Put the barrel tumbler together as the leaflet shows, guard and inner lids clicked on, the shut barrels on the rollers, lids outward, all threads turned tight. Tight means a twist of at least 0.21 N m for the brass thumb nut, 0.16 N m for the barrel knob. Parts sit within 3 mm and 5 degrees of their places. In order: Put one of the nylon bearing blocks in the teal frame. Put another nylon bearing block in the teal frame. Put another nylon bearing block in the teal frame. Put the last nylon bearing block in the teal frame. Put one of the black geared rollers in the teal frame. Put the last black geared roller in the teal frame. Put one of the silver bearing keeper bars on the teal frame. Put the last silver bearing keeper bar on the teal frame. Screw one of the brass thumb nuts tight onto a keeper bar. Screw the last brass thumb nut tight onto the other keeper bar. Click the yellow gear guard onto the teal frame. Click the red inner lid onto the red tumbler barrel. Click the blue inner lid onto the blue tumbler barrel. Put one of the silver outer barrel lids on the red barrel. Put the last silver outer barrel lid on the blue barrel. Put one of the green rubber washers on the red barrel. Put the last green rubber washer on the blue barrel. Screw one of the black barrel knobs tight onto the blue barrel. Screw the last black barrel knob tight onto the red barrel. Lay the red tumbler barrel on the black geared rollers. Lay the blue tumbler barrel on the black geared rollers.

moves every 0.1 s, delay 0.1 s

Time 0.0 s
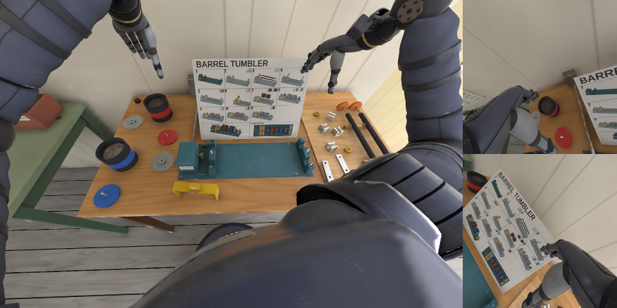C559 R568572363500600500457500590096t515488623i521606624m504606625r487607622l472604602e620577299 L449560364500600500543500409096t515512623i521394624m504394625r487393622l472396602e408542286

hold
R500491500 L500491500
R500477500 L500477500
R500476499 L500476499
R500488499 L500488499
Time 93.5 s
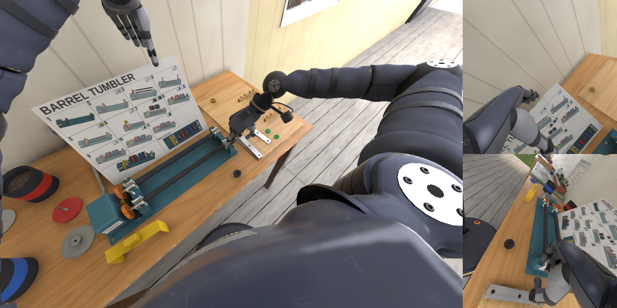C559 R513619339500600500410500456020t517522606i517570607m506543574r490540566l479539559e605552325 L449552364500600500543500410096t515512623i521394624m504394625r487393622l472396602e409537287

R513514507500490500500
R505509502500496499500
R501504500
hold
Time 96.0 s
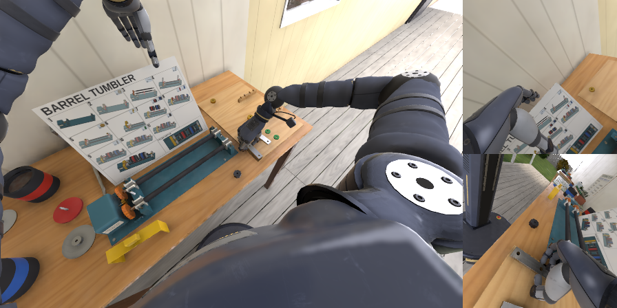C559 R521637344500600500420500440012t517528607i517566608m506543574r490540566l478539560e602558327 L449553364500600500543500410096t515512623i521394624m504394625r487393622l472396602e409537287

Rt499500500i499500500
Rt500502499i500498499m500500499l501500499
Rt501506497i501494497m500500497r500500497l501500497
Rt501508496i502492496
Rm500500497r500500497l501500497
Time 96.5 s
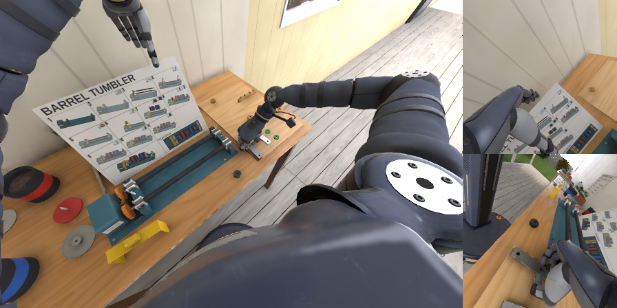C559 R521637344500600500420500440009t518530606i518563607m506544572r490540564l479539558e602558327 L449553364500600500543500410096t515512623i521394624m504394625r487393622l472396602e409537287

Rt500508497i501490496m500500497r500500497l501500497
Rm500500497
Rm500500497r500500497l500500498
Ri502490496m500500497r500500497l500500498
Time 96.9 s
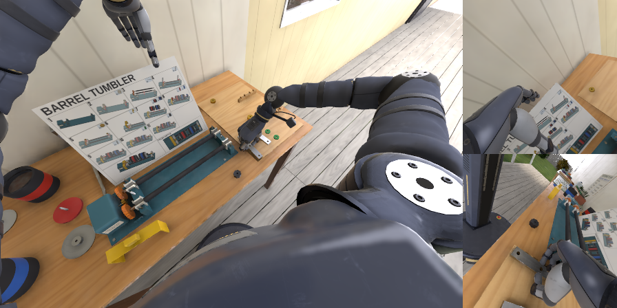C559 R521637344500600500420500440008t518530606i518563607m506544568r490540561l479539555e602558327 L449553364500600500543500410096t515512623i521394624m504394625r487393622l472396602e409537287

R500495500
R500484500m500500497r500501498l500501498
R495470501e503488499
R487458501e498485503
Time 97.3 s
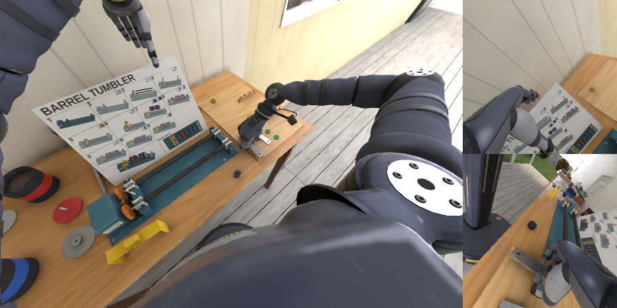C559 R521632343500600500420500440008t518530607i518562608m506544565r490541558l479540552e603557326 L449553364500600500543500410096t515512623i521394624m504394625r487393622l472396602e409537287

R474458504500499500500m500501498r499501499l500501499e487487511
R461468506500497500500e472490521
R452482508499497500500
R448493509499497500500r500501499l500501499
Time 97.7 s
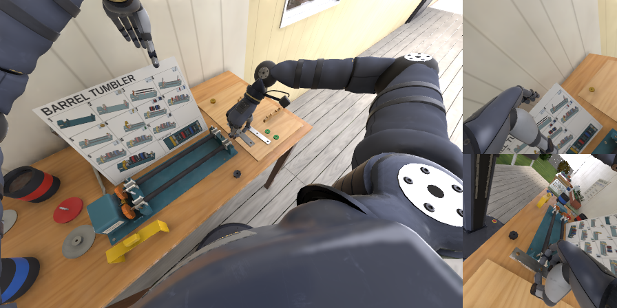C559 R508616346500600501422500438009t518530607i518562608m506545563r490542557l478541551e597551332 L449553364500600500543500410096t515512623i521394624m504394625r487393622l472396602e409537287

R457501506500498500500
R474507503
R488507502
R497504500
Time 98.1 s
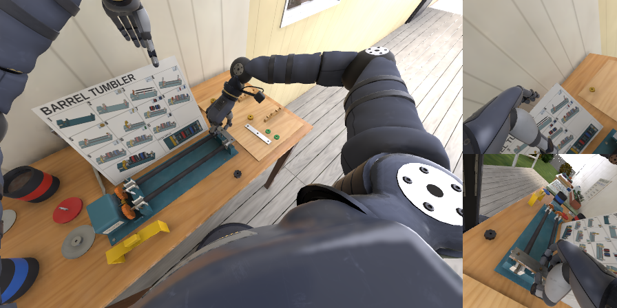C559 R492617348500600500423500436009t518530607i518562608m506545563r490542556l478542551e581552340 L449552364500600500543500410096t515512623i521394624m504394625r487393622l472396602e410537287

R500502500
hold
hold
hold
R500500500500499500500
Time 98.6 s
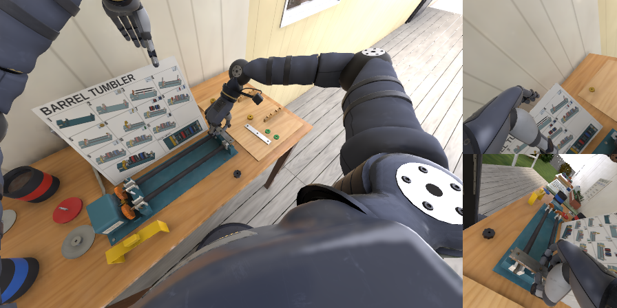C559 R492618348500600500423500436009t518530607i518562608m506545563r490542556l478542551e580553340 L449552364500600500543500410096t515512623i521394624m504394625r487393622l472396602e410537287

hold
hold
hold
R500501500499500499500
R500504500
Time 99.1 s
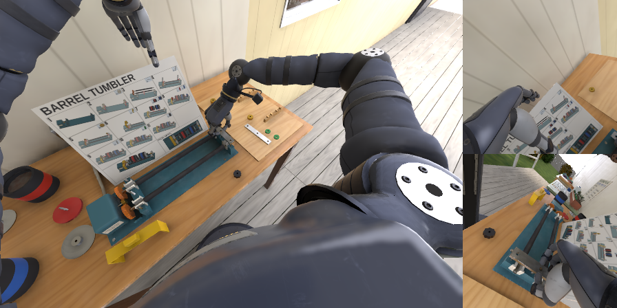C559 R492618348500600500424500435009t518530607i518562608m506545563r490542556l478542551e580553340 L449553364500600500543500410096t515512623i521394624m504394625r487393622l472396602e410537287

R500506500499500499500
R500507500
R500507499
R500507499
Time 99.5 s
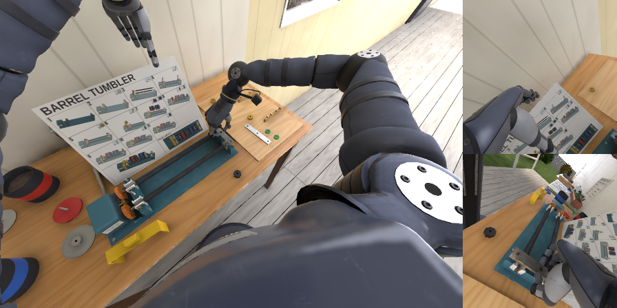C559 R492621348501600499424500435009t518530607i518562608m506545563r490542556l478542551e579554341 L449552364500600500543500410096t515512623i521394624m504394625r487393622l472396602e410537287

R500507500
R500506500
R500504500
hold
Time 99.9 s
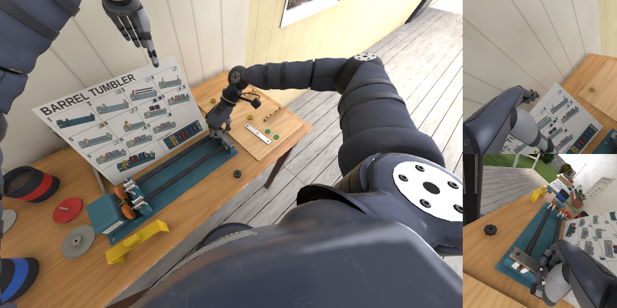C559 R492624348501600499424500435009t518530607i518562608m506545563r490542556l478542551e578556341 L449552364500600500543500410096t515512623i521394624m504394625r487393622l472396602e409537287

hold
Rt500504498i500495498
Rt500501500i500499500
Rt500498500i500501500
R500500500t500496501i500503500
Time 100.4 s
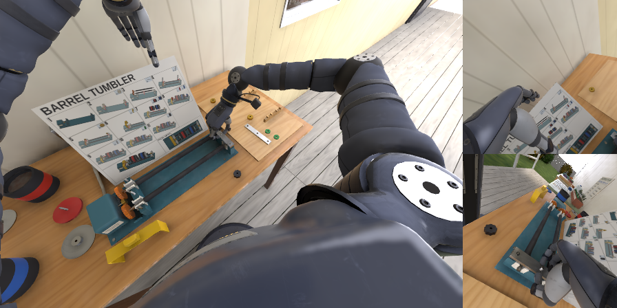C559 R492624348501600499424500435009t518530607i518563608m506545563r490542556l478542551e578556341 L449552364500600500543500410096t515512623i521394624m504394625r487393622l472396602e409537287

Rt500495500i500504500
Rt499494500i499508500m500499503r500499502l500499501
Rt499496499i499506499m500499506r500497503l501497503
Rr500499506l500499504
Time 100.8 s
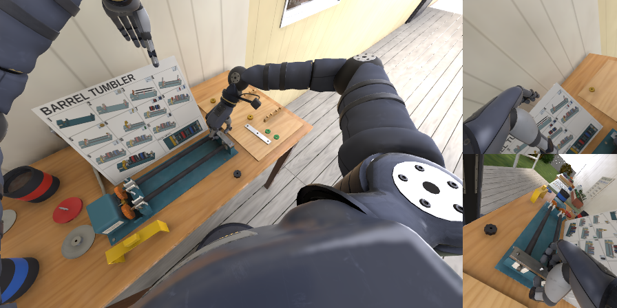C559 R492624348501600499424500435018t517523607i517569608m506544564r490542557l478541551e578556341 L449552364500600500543500410096t515512623i521394624m504394625r487393622l472396602e410537287

Rm500500506r500499504l500499503
Rt500501500m500500506r500500503l501499506
Rr500500502
Rr500500502
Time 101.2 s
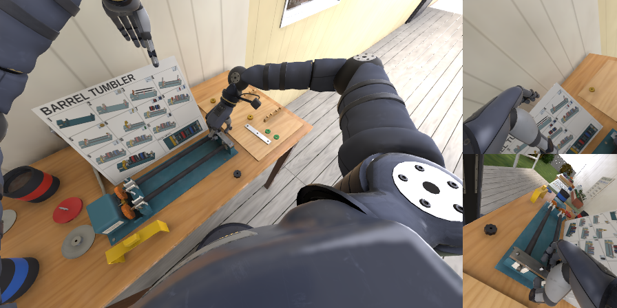C559 R492624348501600499424500435020t517523606i517571607m506543572r490540562l479539557e578556341 L449552364500600500543500410096t515512623i521394624m504394625r487393622l472396602e410537287

Rm500500501r500500502
R500499499r500500502
R500493499r500500502e501494500
R500482500e502490500
R507476502500499500500e507489498
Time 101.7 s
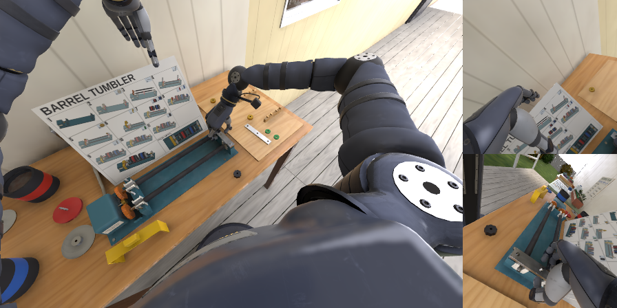C559 R492623348501600499424500435019t517523606i517571607m506543574r490540565l479539559e578555341 L449553364500600500543500409096t515512623i521394624m504394625r487393622l472396602e409537287

R520478506e517489494
R533485510500499500500
R542496512500498500500
R546505514
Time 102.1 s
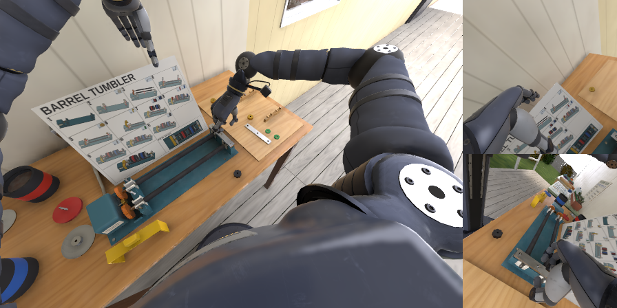C559 R500614351501600499424500434019t517523606i517571607m506543574r490540566l479539559e585551338 L449552364500600500543500410096t515512623i521394624m504394625r487393622l472396602e410537287

R547511515501498500500
R545515514501498500500e521502487
R543518513500498500500e519502487
R535518511e511504492
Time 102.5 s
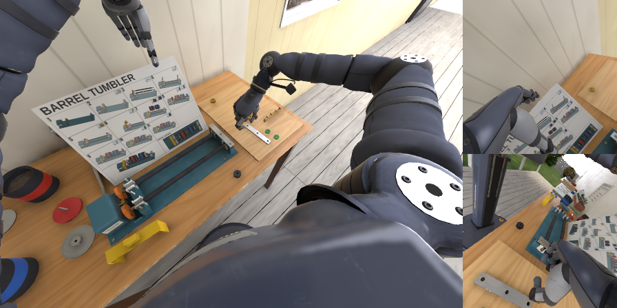C559 R520618357500600500426500432019t517523606i517571607m506543574r490540566l479539559e597553332 L449552364500600500543500409096t515512623i521394624m504394625r487393622l472396602e409537287

R521516507500499500500
R509511503
R503506501
hold
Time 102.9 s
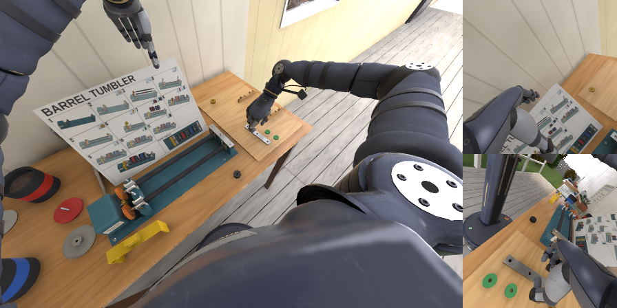C559 R530626360500600500428500431019t517523606i517571607m506543574r490540566l479539559e600555329 L449553364500600500543500410096t515512623i521394624m504394625r487393622l472396602e409538287

hold
R500500499
hold
hold
R500509500
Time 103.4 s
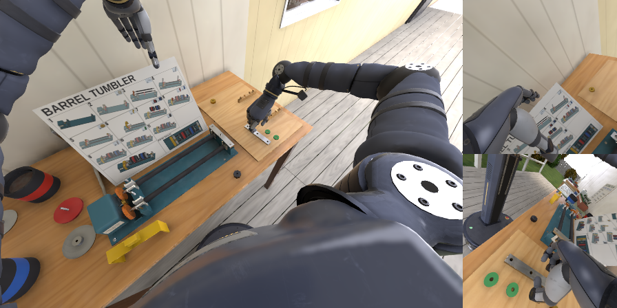C559 R531626360500600500428500431019t517523606i517571607m506543574r490540566l479539559e600555329 L449553364500600500543500410096t515512623i521394624m504394625r487393622l472396602e409538287

R500518499500501500500
R500519499
R500516500
R500514500
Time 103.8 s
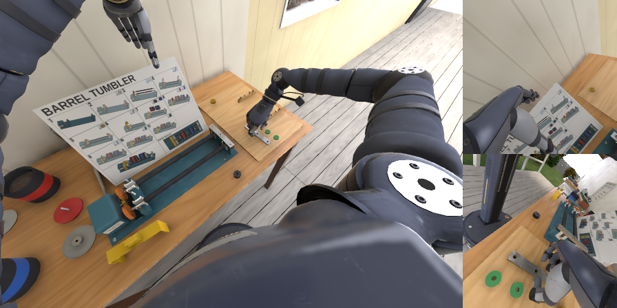C559 R531633360500600500427500432019t517523606i517571607m506543574r490540566l479539559e599557329 L449553364500600500543500410096t515512623i521394624m504394625r487393622l472396602e409538287

R500512500
R500508499
hold
R500501500i500500501
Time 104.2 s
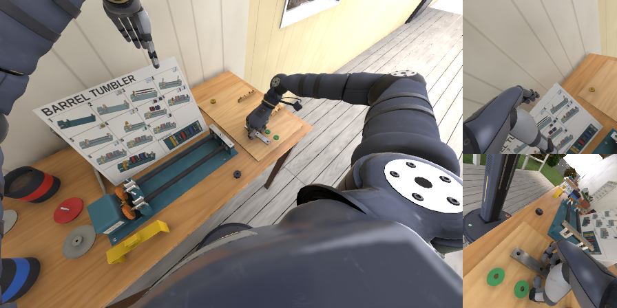C559 R531637360500600500427500432019t517523606i517571607m506543574r490540566l479539559e598560330 L449553364500600500543500410096t515512623i521394624m504394625r487393622l472396602e409538287

hold
Rt500499500
Ri500500501
R500501500t500504500i500496501
hold
Ri500495500
Rt501503500i501495500
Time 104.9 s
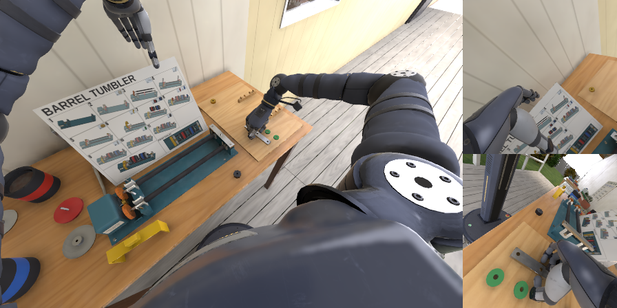C559 R530637360500600500427500432015t517526606i517568608m506543574r490540566l479539559e598560330 L449553364500600500543500410096t515512623i521394624m504394625r487393622l472396602e409538287

Ri501495500
Rt500502500i500495500
Rt500502500i500498501
Rt500500499i500499499
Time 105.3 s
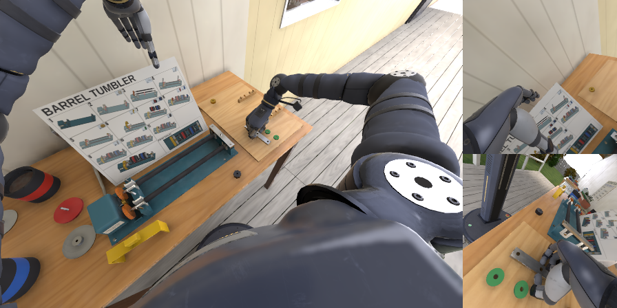C559 R530637360500600500427500432010t517528607i518563608m506543574r490540566l479539559e598560330 L449553364500600500543500410096t515512623i521394624m504394625r487393622l472396602e409538287

Rt500504498i501496498m500500498r500501498l500501498
Rt500507496i501493496m500500497r500500497l500500497
R500500500t500508497i501492497m500500497r500500497l501500497
Rt501508497i502491497m500500497r500500497l501500497
Rm500500497r500500497
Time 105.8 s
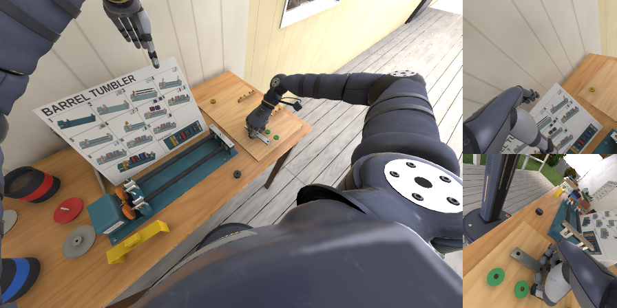C559 R531637360500600500427500432008t517530606i518563607m506543571r490540563l479539557e598560330 L449553364500600500543500410096t515512623i521394624m504394625r487393622l472396602e409538287

Ri502490496m500500497r500500497l500500498
Rm500500497r500500497l500500498
R500499500
R500490500t500508496m500500497r500501498l500501498
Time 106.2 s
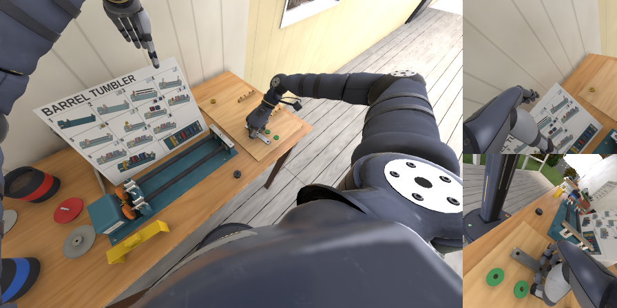C559 R531637360500600500427500432008t518530606i519562608m506544567r490540559l479539554e598560330 L449553364500600500543500410096t515512623i521394624m504394625r487393622l472396602e409538287

R499478499
R491467494e505486498
R482462488m500501498r499501499l500501499e502485500
R473465482e497488503
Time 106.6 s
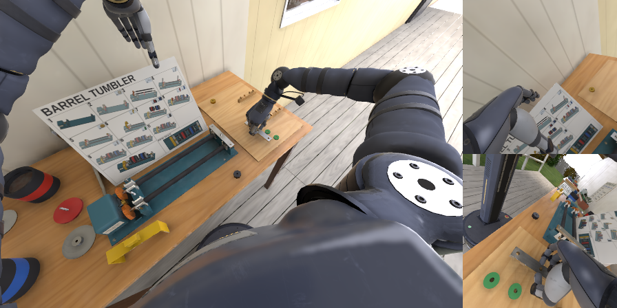C559 R529628359500600500427500432008t518530607i519563608m506544565r490541558l479540552e600556329 L449553364500600500543500410096t515512623i521394624m504394625r487393622l472396602e409538287

R466472477
R461478475500501500500m500501499r500501499l500501499
R459483474
R459486473e481493513
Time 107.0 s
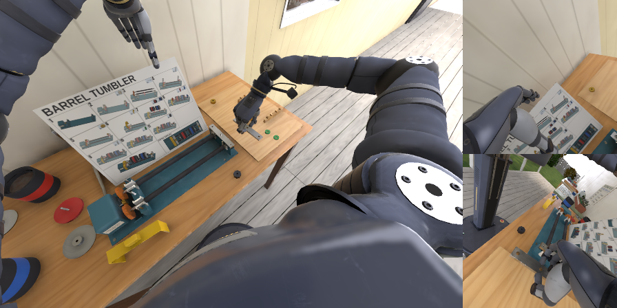C559 R515616350500600501427501432009t518530607i519563608m506545563r490542557l478541551e597553331 L449553364500600500543500410096t515512623i521394624m504394625r487393622l472396602e409538287

R458488472
R458490472
R458491472500501501500
R458494472e469495513
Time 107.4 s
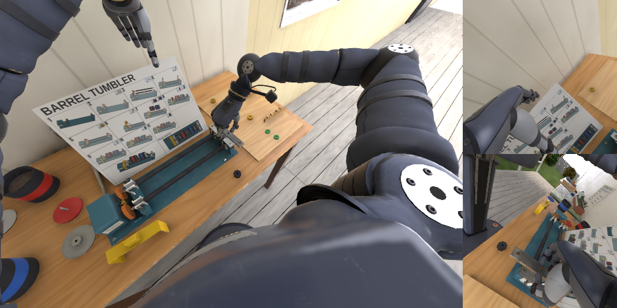C559 R497610338501600500426501432009t518530607i519563608m506545562r490542556l478542551e587550337 L449553364500600500543500410096t515512623i521394624m504394625r487393622l472396602e409537287

R457495472e465492513
R457496472e461494512
R457497472500501500500e459495510
R458498472e459496508
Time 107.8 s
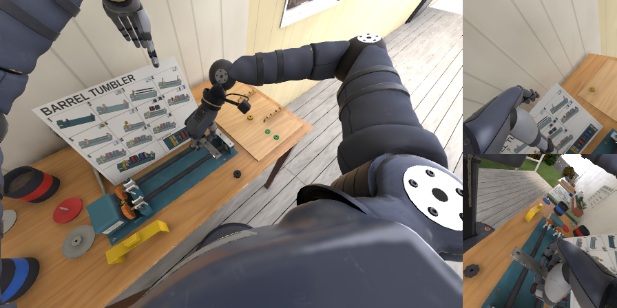C559 R478608326500600500426501433009t518530607i519563608m506545562r490542556l478542551e571547343 L449553364500600500543500410096t515512623i521394624m504394625r487393622l472396602e409537287

R458499472e455495505
R457501472e453495502
R458502472500501501500e453497499
R457501472e454499497
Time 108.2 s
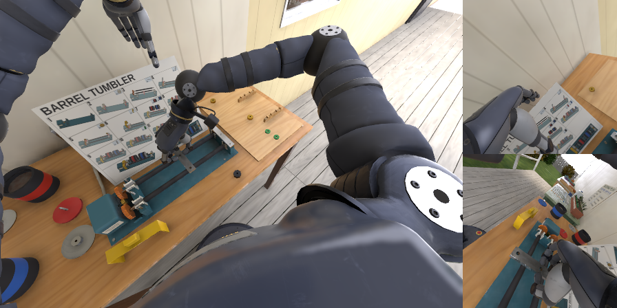C559 R459607313501600500425501434009t518530607i519563608m506545562r490542556l478542551e551544346 L449552364500600500543500410096t515512623i521394624m504394625r487393622l472396602e410537287

R458504471e453500494
R458507472e454500491
R458509473500501500500e455502488
R459513473e455507485
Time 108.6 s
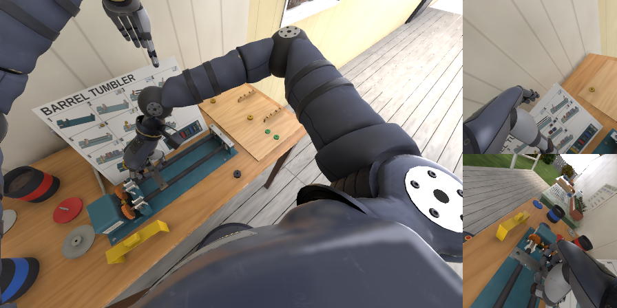C559 R440610301500600500425500434009t518530607i519563608m506545562r490542556l478542551e530545343 L449553364500600500543500410096t515512623i521394624m504394625r487393622l472396602e409537287

R463516475e460511484
R475516483e474509488
R487514492
R495508497
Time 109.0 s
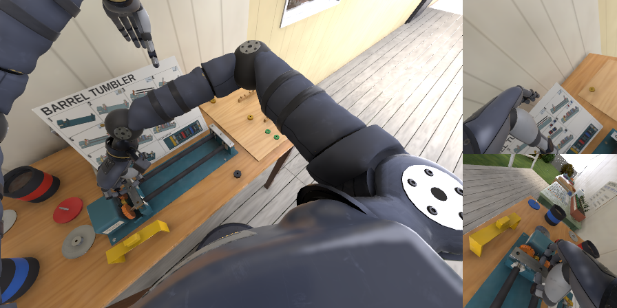C559 R425616291501600500424501435009t518530607i519563608m506545562r490542556l478542551e513548336 L449553364500600500543500410096t515512623i521394624m504394625r487393622l472396602e410537287

hold
R500501500500500501500
hold
hold
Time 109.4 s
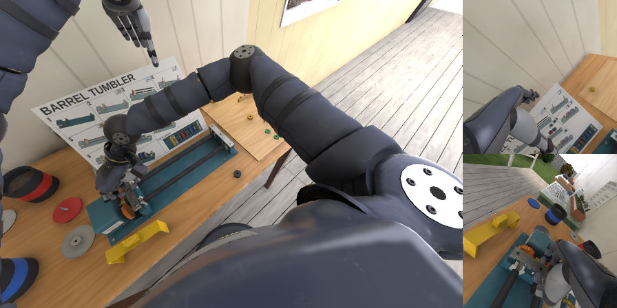C559 R423618290500600500424500435009t518530607i519563608m506545562r490542556l478542551e511549336 L449552364500600500543500410096t515512623i521394624m504394625r487393622l472396602e410537287

hold
hold
R500502500
R499505500
R499507500
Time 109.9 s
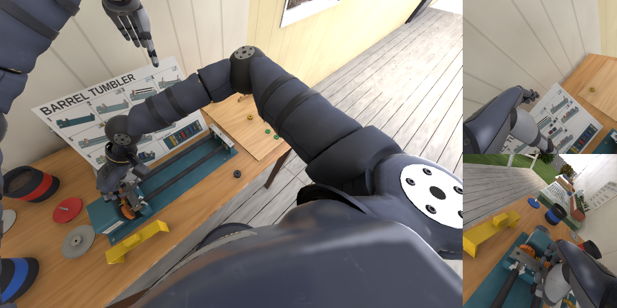C559 R423619290500600500424500435009t518530607i519563608m506545562r490542556l478542551e511550336 L449552364500600500543500410096t515512623i521394624m504394625r487393622l472396602e410537287

R499507499500501500500
R500507499
R500507500
R500507500
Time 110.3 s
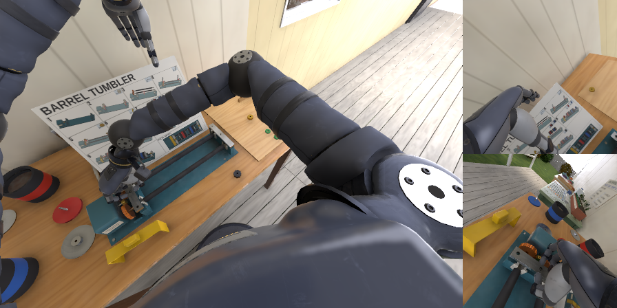C559 R423622290500600500424500436009t518530607i519563608m506545562r490542556l478542551e510552335 L449552364500600500543500410096t515512623i521394624m504394625r487393622l472396602e410537287

R500506500
R500504500
hold
hold
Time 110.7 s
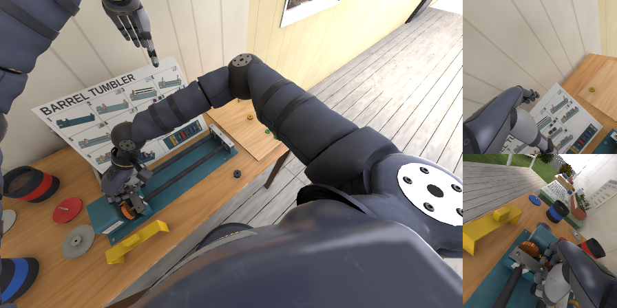C559 R423624290500600500424500435009t518530607i519563608m506545562r490542556l478542551e510553335 L449552364500600500543500410096t515512623i521394624m504394625r487393622l472396602e409537287

hold
Rt500504499i500495498
Rt500500501i500499500
R500502500t500498500i500501500
Rt500497501i500503500
Rt500496500i500504500
Rt499493500i499507500m500499503r500499502l500499501
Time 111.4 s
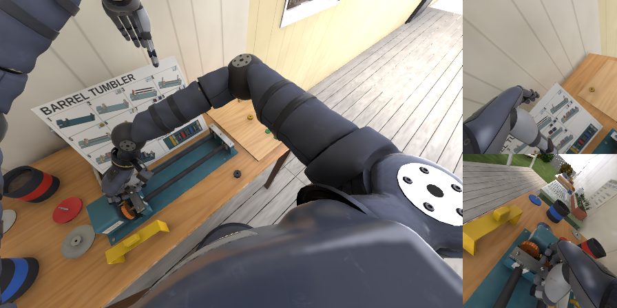C559 R423624290500600500424500435013t518527607i518565608m506545562r490542556l478542551e510553335 L449552364500600500543500410096t515512623i521394624m504394625r487393622l472396602e410537287

Rt499496499m500499506r500497503l501497503
Rr500499506l500499504
Ri499501500m500500506r500499504l500499503
Rm500500505r500500503l501499505
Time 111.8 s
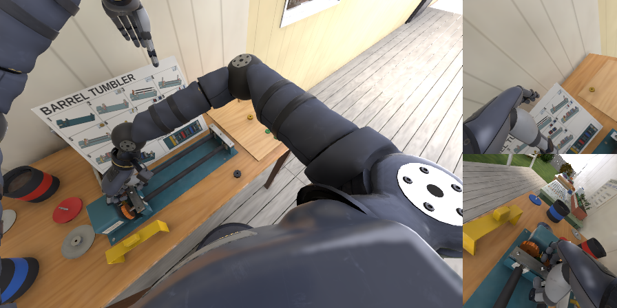C559 R423624290500600500424500436020t517523607i517571608m506544568r490540561l478540554e510554335 L449552364500600500543500410096t515512623i521394624m504394625r487393622l472396602e410537287

Rm500499505r500500502
R500499500r500500502l501500504
Rr500500502l500500502
Rr500500502
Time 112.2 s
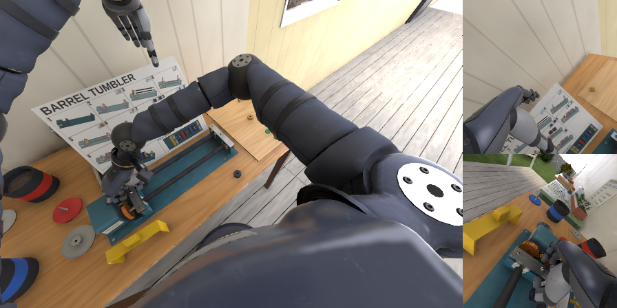C559 R423624290500600500424500435019t517523607i517571608m506543574r490540564l479539559e510553335 L449552364500600500543500410096t515512623i521394624m504394625r487393622l472396602e410537287

R500494500r500500502
R500484500
R501474500e502482501 Le500499500
R500466500e502478501
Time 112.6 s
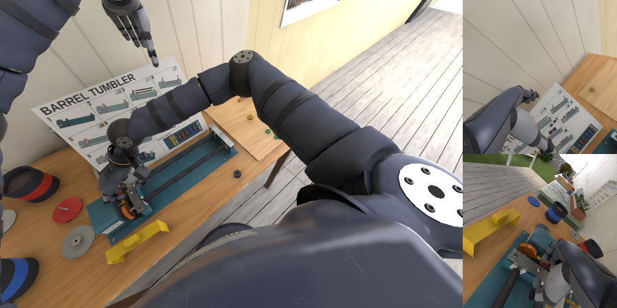C559 R423620290500600500423500436019t517523607i517571608m506543574r490540566l479539560e511552335 L449552364500600500543500409096t515512623i521394624m504394625r487393622l472396602e410537287

R500471499e503483501
R500486499
hold
hold
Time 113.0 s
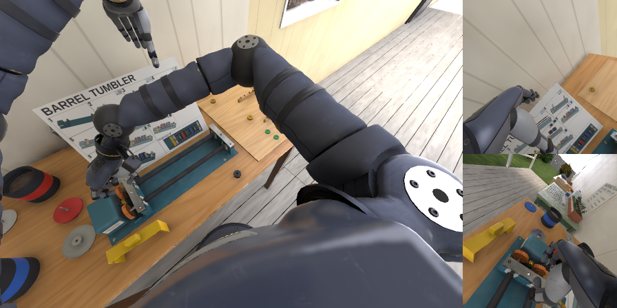C559 R423611290500600500424500436019t517523607i517571608m506543574r490540566l479539560e512545336 L449553364500600500543500410096t515512623i521394624m504394625r487393622l472396602e409537287

hold
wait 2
Rt500498504i500504506m500500505
Rt501489513i501515515m499502521
Rt500477517i504526516m498522542
